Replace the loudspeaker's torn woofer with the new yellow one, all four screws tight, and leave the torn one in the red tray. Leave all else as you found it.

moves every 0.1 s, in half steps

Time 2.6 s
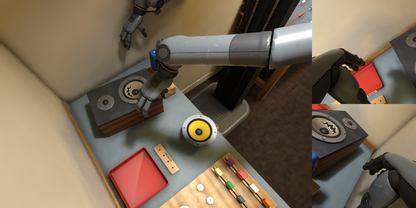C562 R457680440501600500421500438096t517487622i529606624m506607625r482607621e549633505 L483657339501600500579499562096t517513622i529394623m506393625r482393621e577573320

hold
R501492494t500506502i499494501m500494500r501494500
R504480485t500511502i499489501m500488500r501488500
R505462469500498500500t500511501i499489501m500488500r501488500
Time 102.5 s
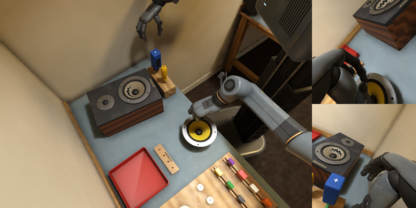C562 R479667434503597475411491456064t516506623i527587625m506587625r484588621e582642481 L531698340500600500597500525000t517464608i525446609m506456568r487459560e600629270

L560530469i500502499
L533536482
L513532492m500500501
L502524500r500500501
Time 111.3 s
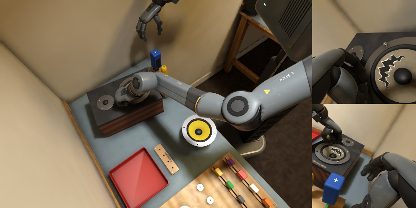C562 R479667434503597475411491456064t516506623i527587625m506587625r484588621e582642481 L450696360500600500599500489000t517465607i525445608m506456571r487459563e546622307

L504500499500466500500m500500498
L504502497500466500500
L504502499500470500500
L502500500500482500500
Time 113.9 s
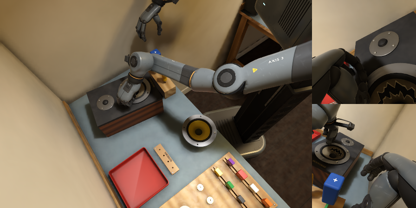C562 R478667434503597475411492456064t516506623i527587625m506587625r484588621e582642481 L450695360500600500567499574000t517462607i525444611m506455564r486457557e544624333

L506494499498476500500
L504494499500486500500
hold
hold
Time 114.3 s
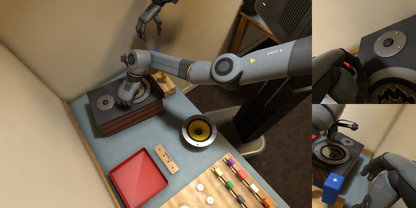C562 R478667434503597475411492456064t516506623i527587625m506587625r484588621e582642481 L450695360501600500558499581000t517462607i525444611m506455564r486457557e543621338

L504496497500502502500e495498485
L504498497500504502500e494498479
L504498499500506500500e495498483
L504500499t501496498i499506496e496496489
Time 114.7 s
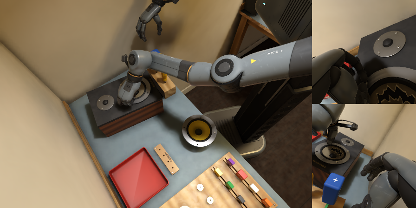C562 R479667434503597475411492456064t516506623i527587625m506587625r484588621e582642481 L451695360500600500560500580000t517462607i525444611m506455564r486457557e542621336

L504500499500504500500t500499500i500502499
Lt500501500i500499500
Lt500502500i500499500
Lt500503500i500498500
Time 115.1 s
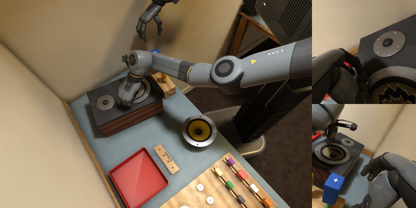C562 R479667434503597475411491456064t516506623i527587625m506587625r484588621e582642481 L451695360500600500561500579000t517463607i525443611m506455564r486457557e542620335

Lt500503500i500497500
L500502500t500505500i501494499m500500502r500501501
Lt500503500m500501506r500501505
Li500497499m500500506
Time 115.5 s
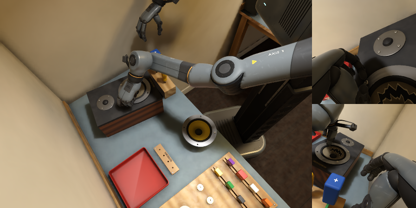C562 R479667434503597475411491456064t516506623i527587625m506587625r484588621e582642481 L451695360500600500561500579004t517467607i525438610m506456566r487458558e542620335

Lt500501501i500500499m500500506r500501505
L500498500i500502499m500500506r500501505
L500492500500506500500
L500486502500512500500r500501504
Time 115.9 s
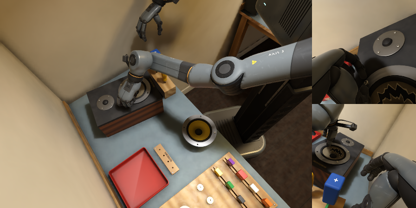C562 R479667434503597475411491456064t516506623i527587625m506587625r484588621e582642481 L451695360500600500562500579005t517468608i525438609m506456573r487459564e541620333

L502484510500520500500
L505486519500530500500
L511492529500534500500
L514498534500534500500
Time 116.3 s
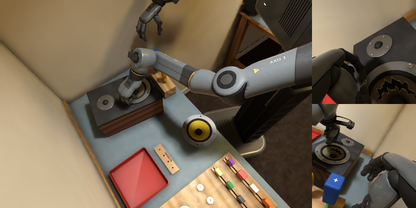C562 R479667434503597475411491456064t516506623i527587625m506587625r484588621e582642481 L452692364500600500577500564004t517468608i525439609m506456574r487460567e542621325

L513498538500534500500
L511498539500536500500
L511498539500536500500e499496482
L512500536502536500500e499494480
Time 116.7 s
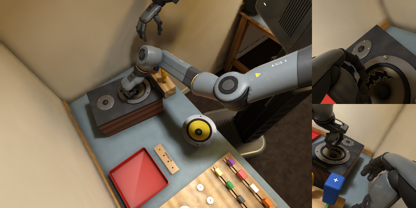C562 R479667434503597475411491456064t516506623i527587625m506587625r484588621e582642481 L455692373500600499591500541004t517468608i525439609m506456574r487460567e542622321

L512498536502536500500e499496484
L512498536500534500500e500496488
L512498536500534500500
L513498538502536500500
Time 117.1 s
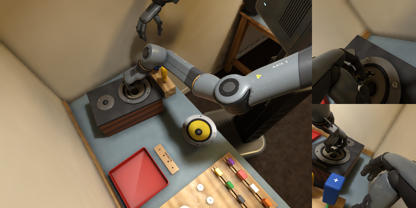C562 R479667434503597475411491456064t516506623i527587625m506587625r484588621e582642481 L458691381500600500599500515004t517468608i525439609m506456574r487460567e542621319

L511498539500536500500
L510498537500534500500
L512498536502534500500
L512500533502532500500
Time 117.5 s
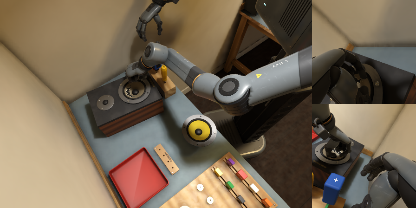C562 R479667434503597475411491456064t516506623i527587625m506587625r484588621e582642481 L461691389500600500599500488004t517468608i525439609m506456574r487460567e541620318

L508504523500522500500
L504506513500512500500
L501504506500506500500
hold
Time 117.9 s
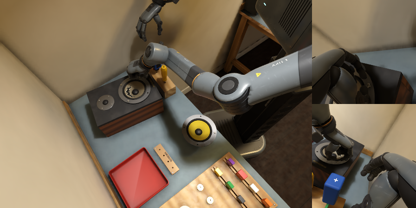C562 R479667434503597475411491456064t516506623i527587625m506587625r484588621e582642481 L462692393500600500597500477004t517468608i525439609m506456574r487460567e541619319

hold
L502504498
L502508500e498498502
L500514500
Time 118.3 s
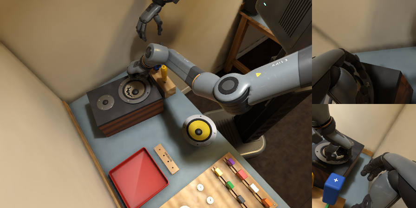C562 R479667434503597475411491456064t516506623i527587625m506587625r484588621e582642481 L462693393500600500597500476004t517468608i525439609m506456574r487460567e541619319

L498516500
L500514500
L502506500
hold
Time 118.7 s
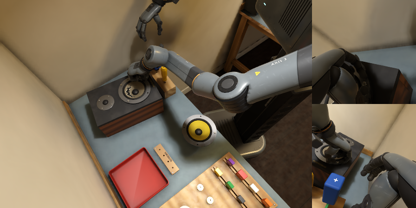C562 R479667434503597475411491456064t516506623i527587625m506587625r484588621e582642481 L462696393500600500597500476004t517468608i525439609m506456574r487460567e541620320

hold
Lt500498500i500503500
Lt500495500i499505500
hold
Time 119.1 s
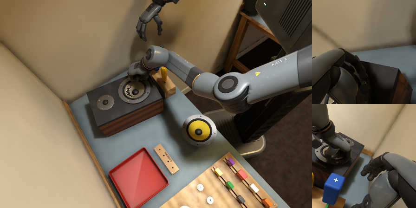C562 R479667434503597475411491456064t516506623i527587625m506587625r484588621e582642481 L462696393500600500597500476000t517466608i525442609m506456574r487460567e541620320

L500500500t500496500i499505500
Lt500497500i499505500
Lt501500499i500502499
L500500500500498500500t501499498i500502498m500500497r500500497
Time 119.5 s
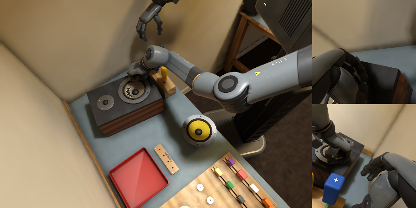C562 R479667434503597475411491456064t516506623i527587625m506587625r484588621e582642481 L462696393500600500597500477000t517464608i525445609m506456574r487460567e541620320

L500502498500490500500
L502502498500480500500t500497499i500503499m500500497
L504500499500472500500m500500497r500500497
L504500499500466500500m500500497
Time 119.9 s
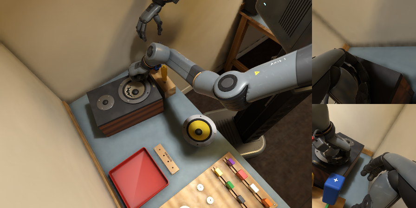C562 R479667434503597475411491456064t516506623i527587625m506587625r484588621e582642481 L462696393500600500600500493000t517463607i525445609m506456570r487460563e542622322

L502500498500466500500i500504498m500500497r500500497
L502502498500470500500r500499498
L502500498500482500500m500500498
L502498498500494500500r500499499
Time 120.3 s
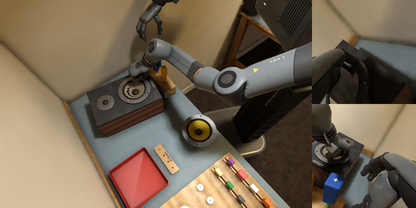C562 R479667434503597475411491456064t516506623i527587625m506587625r484588621e582642481 L462695393500600500599500511000t517463607i525445609m506456568r487459560e543624327

L502494498
L502492500
L502490500
L502488500
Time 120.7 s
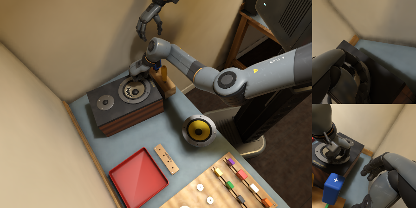C562 R479667434503597475411491456064t516506623i527587625m506587625r484588621e582642481 L462694393500600500599500511000t517463607i525445609m506456567r487458560e543623327

Lt501499500i500503498
Lm500500501
L498500500r500500501
hold
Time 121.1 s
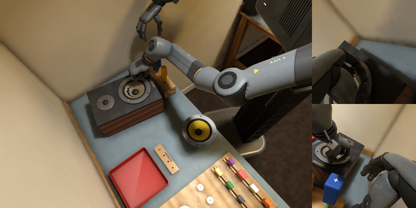C562 R479667434503597475411491456064t516506623i527587625m506587625r484588621e582642481 L462693393500600500599500511000t517464607i525445609m506456568r487458560e543623326

hold
L500496500e495492497
L500492500
L500486500
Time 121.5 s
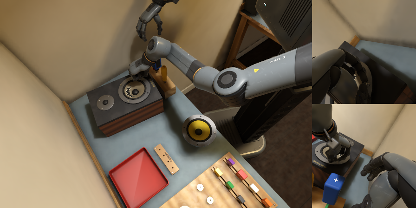C562 R479667434503597475411491456064t516506623i527587625m506587625r484588621e582642481 L462692393500600500599500511000t517464607i525445609m506456568r487458561e542622326

L498482500
L500476500
L504472497
L520474486m500500501
